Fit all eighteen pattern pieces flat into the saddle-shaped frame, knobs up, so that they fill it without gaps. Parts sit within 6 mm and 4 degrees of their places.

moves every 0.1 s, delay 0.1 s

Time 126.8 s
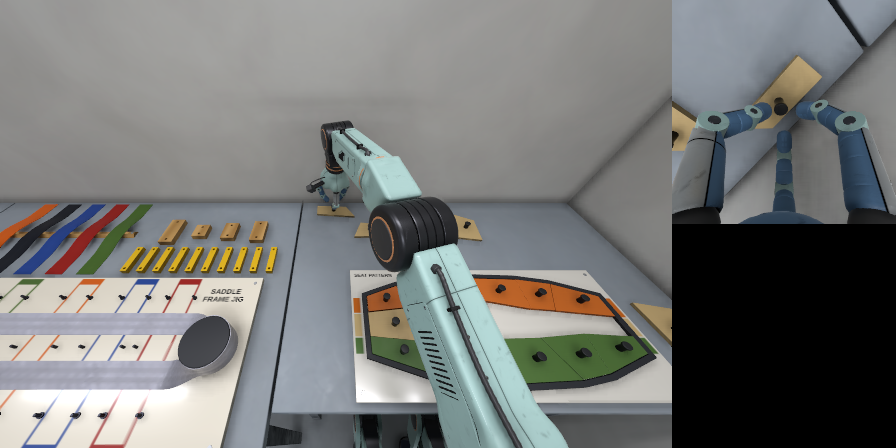C546 R498626397495599516487483598031t500477646i521511647m479512647e529563305 E500546

R501511501t500504500i495498500m504497500
R501514501
R500514500t500504501i495497500m504497500
R500510500t500504501i495497500m505497500
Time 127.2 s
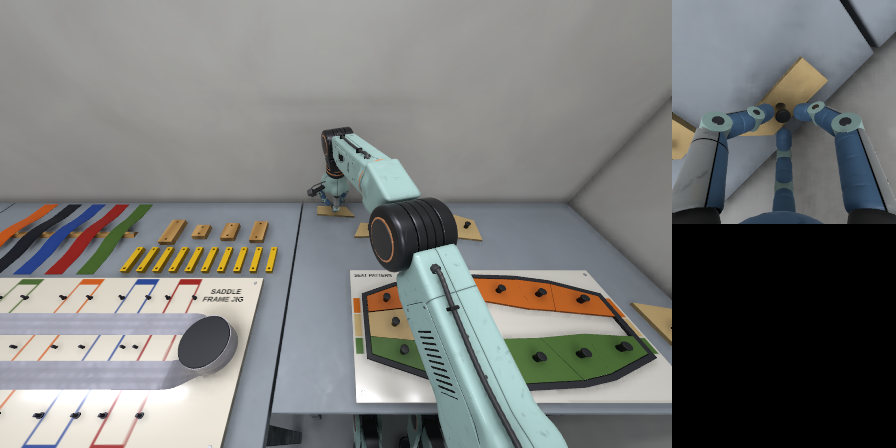C546 R498632397495599516487483598023t500480646i516510647m483510647e529564305 E500546

R500505500t500505500i495497500m505497500
R500502500t500506500i495497500m505497500
Rt500506500i495497500m505497500
Rt500501500i497499499m502499499
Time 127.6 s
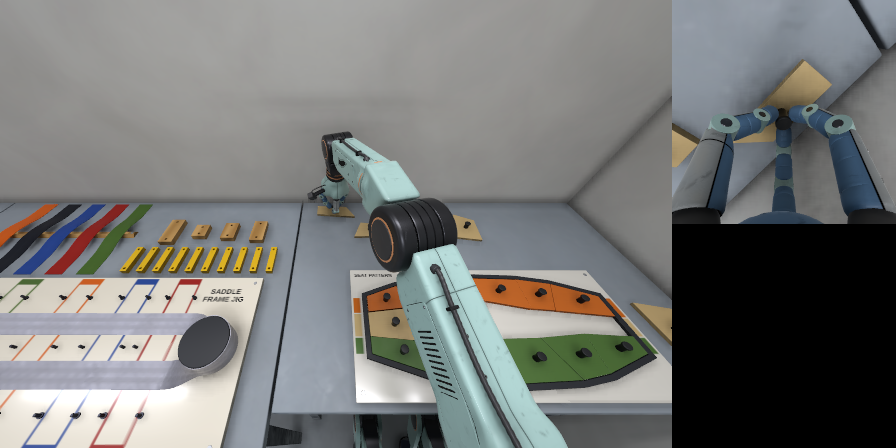C546 R498633397495599516487483598014t500485647i513507648m487508647e529564305 E500546

Rt500505497i492496495m507496495
R500499501t500509495i487493492m513493492
R500492500t500511494i486491491m515492491
R501483499i487492492m513493493
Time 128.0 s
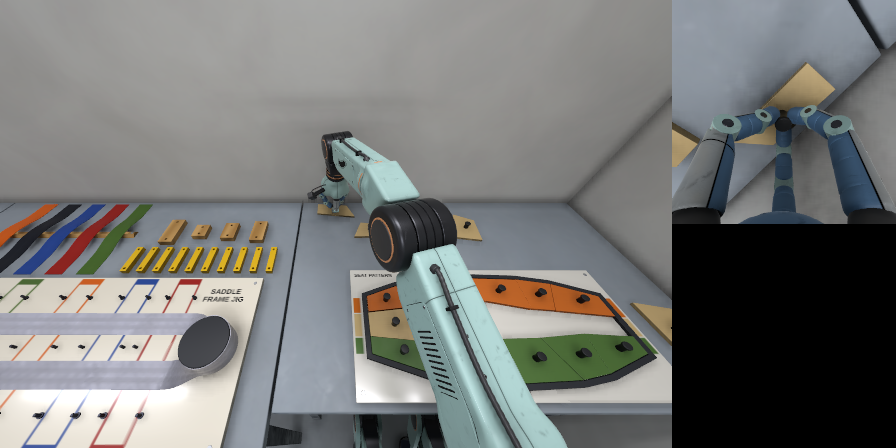C546 R498633397495599516487483598010t500486646i510506646m489506646e529564305 E500546

R504474497500503500500
R510470494500506500500
R519475488500511500500
R528484481500517500500
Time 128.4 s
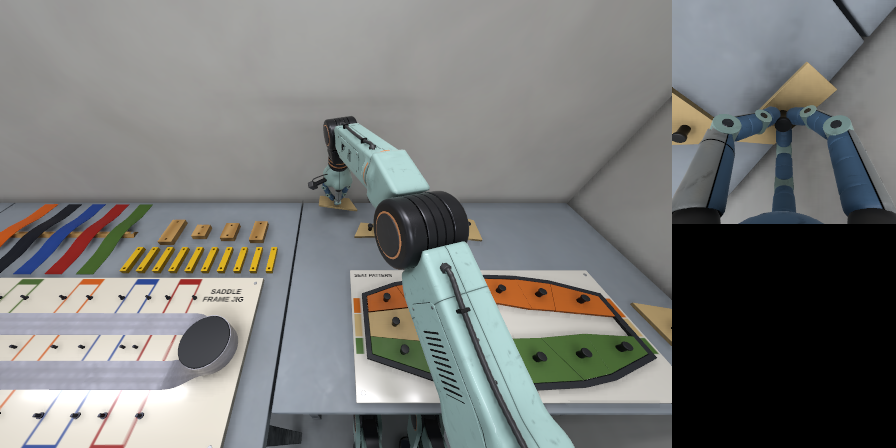C546 R501622396496598517493483598009t500487646i510506646m489506646e530559303 E500546

R540492474500523500500
R548497469500528500500
R552499466499530500500
R552500466499530500500
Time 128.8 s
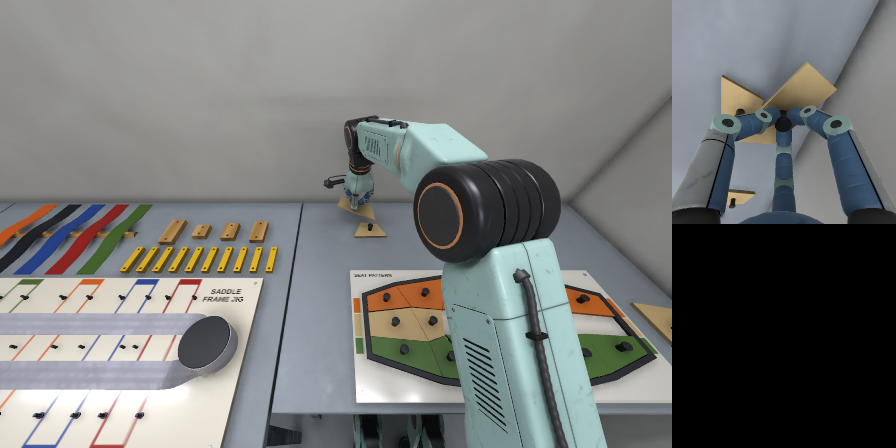C546 R522619382503598517534483592009t500487646i510506646m489506646e541536289 E500546

R551500466499530500500
R551500466499531499500
R551500467499531499500
R552500467499530500500i489492493m511492494
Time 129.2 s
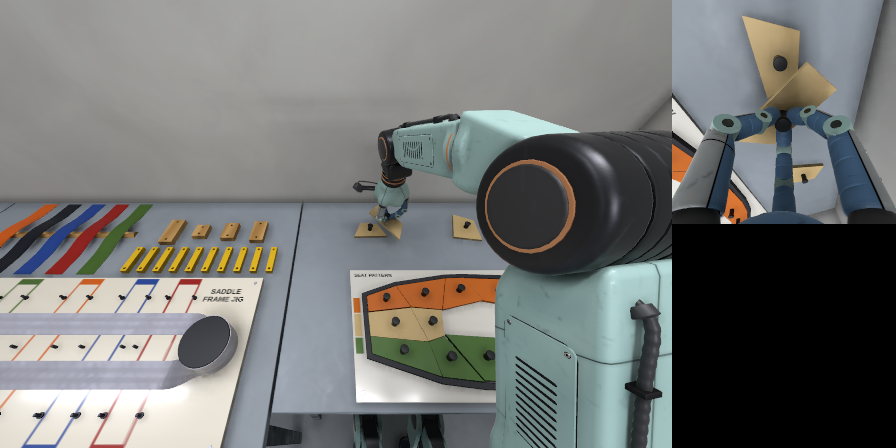C546 R542619369510598515568483571009t500487646i510506646m489506646e547528281 E500546

R553500466499530500500
R551499467500530499500
R551499468500530499500
R552500468499530499500
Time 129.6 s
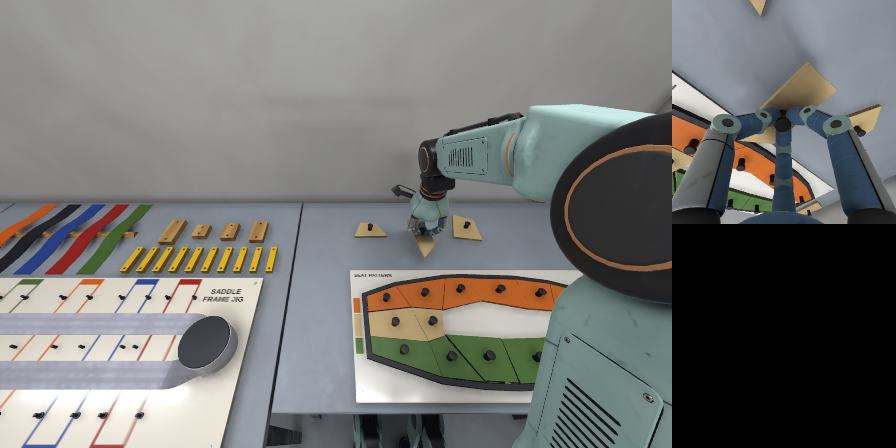C546 R568619352515598508594483528009t500487646i510506646m489506646e555519269 E500546

R552500468499530499500
R552500468499530499500
R552500467499531499500
R553500467500531500500
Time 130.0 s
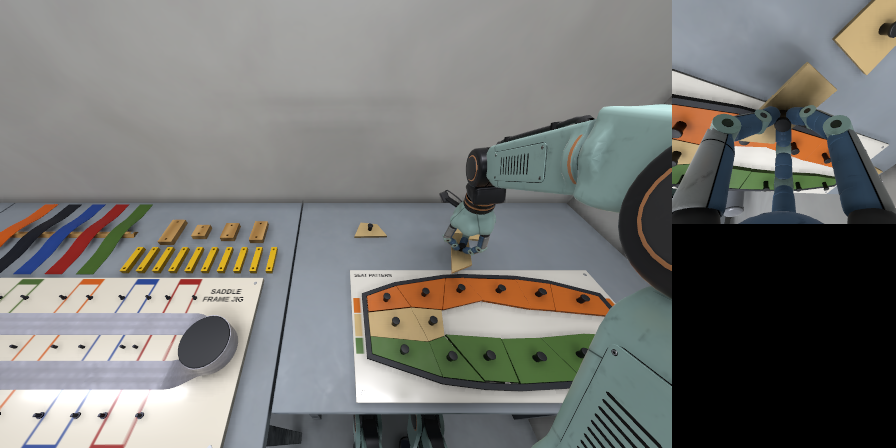C546 R588619339518598501598482489009t500486646i510506646m489506646e558517265 E500546

R553500468500530499500
R553499468499530499500
R553500468499530499500
R554500467500531499500
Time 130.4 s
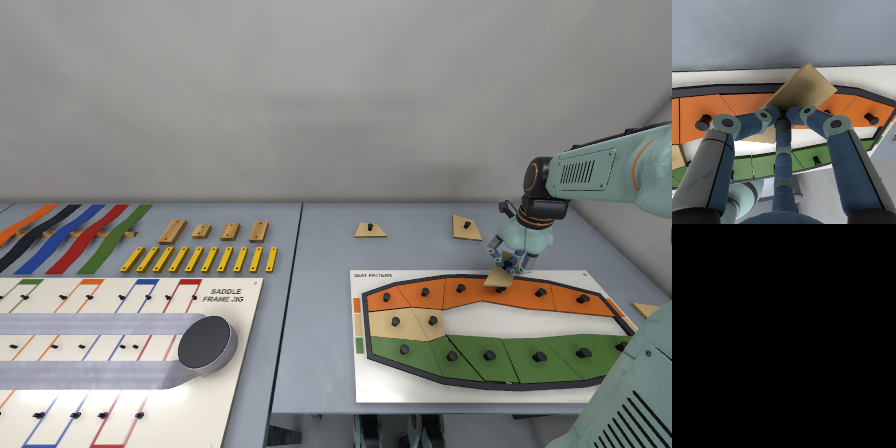C546 R611619325516598492583482446009t500486646i510506646m489506646e563516262 E500546

R553500467500530499500
R553500467500530499500
R553500467499530499500
R552501468499529499500t500511494i490492494
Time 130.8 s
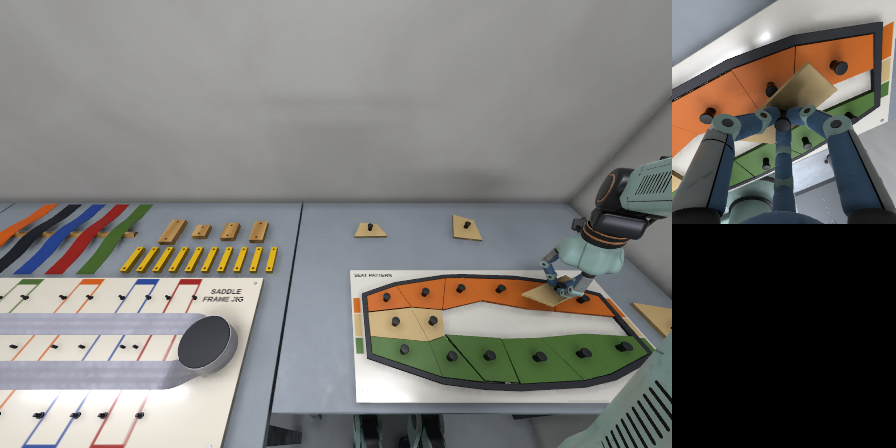C546 R634619310512598486550482415009t500486646i510506646m489506646e572518262 E500546

R545503473500525499500
R535507479500520499500
R523513486500513499500
R514517492499508499500
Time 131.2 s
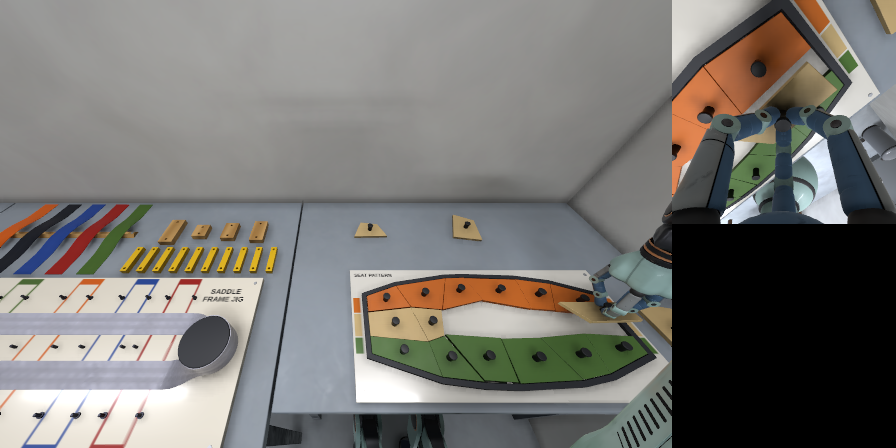C546 R651621299506598483517482403009t500487646i510506646m489506646e583522264 E500546

R506512496
hold
hold
hold
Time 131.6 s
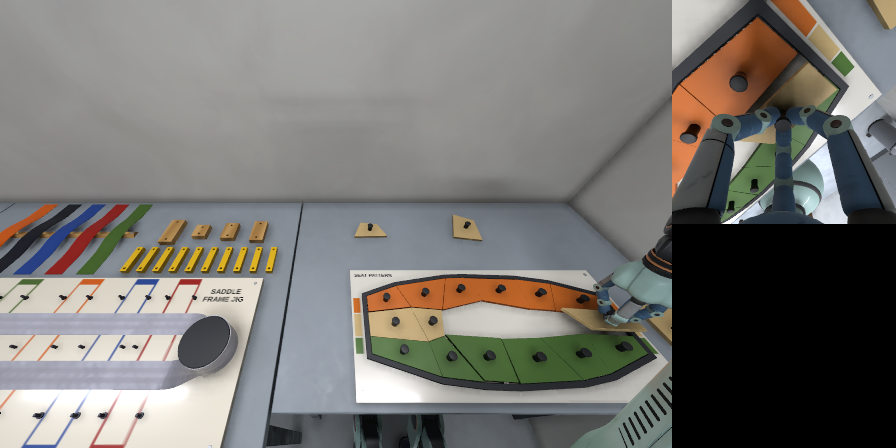C546 R654625298506598482513481403009t500487646i510505646m489506646e586524265 E500546

R500500500506499502500
R501501499511498504500
R501506498510498503500
R501512499506499502500
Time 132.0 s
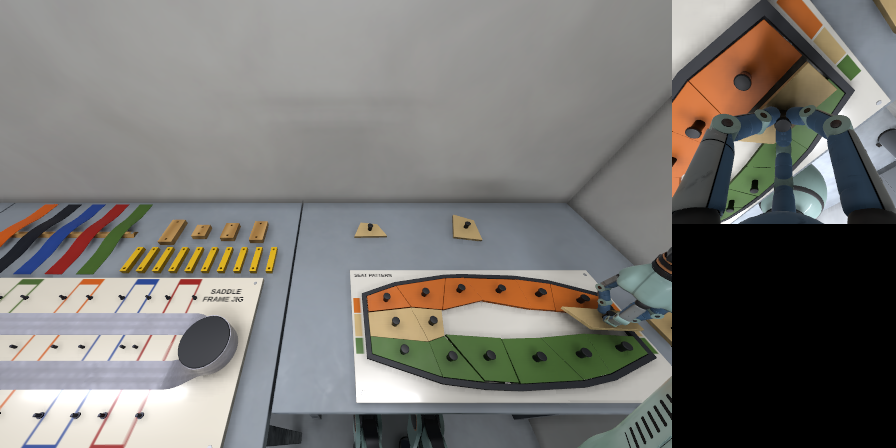C546 R654626298503600493515492401009t500487646i510505646m489506646e586523263 E500546

R500512500503499501500
R500508500
R500506500
R500507500
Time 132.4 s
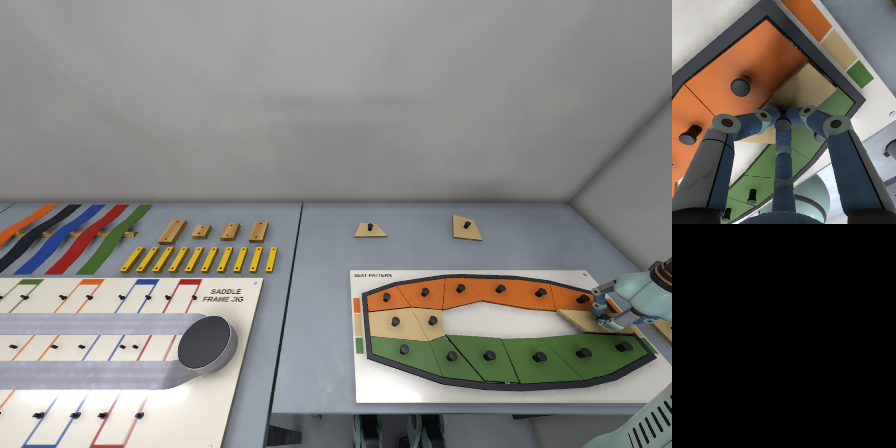C546 R654630298502600495516495401009t500487646i510505646m489506646e588524263 E500546

R501506500
R503504500500501500500t500508496i493494496m508494496
Rt500503499i497498499m503498499
Rt500499500i501501500m499501500
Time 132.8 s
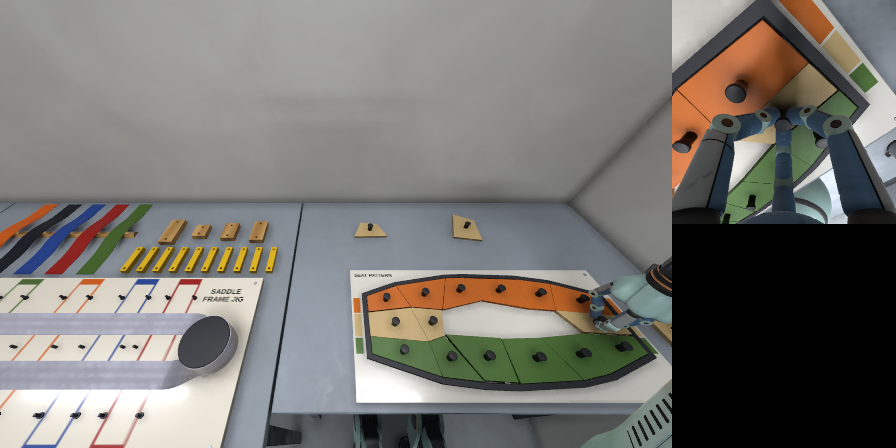C546 R654632298502600495515495401009t500486646i510506646m489506646e589524263 E500546

Rt500497500i503501500m497502500
Rt500495499i504502499m496502499
Rt500491500i509505500m492505500
Rt500493500
